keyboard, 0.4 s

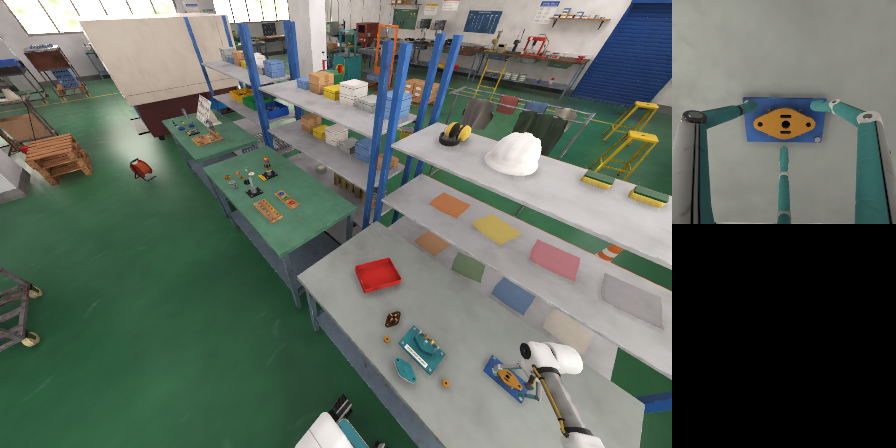R 702 1091 199, 0 100 -1, -21 0 98, 91, tips 0 -52 199, 45 26 199, -45 26 199. Base. Camera 1986, 0 71 71, 100 1 0

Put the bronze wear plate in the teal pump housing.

> f20
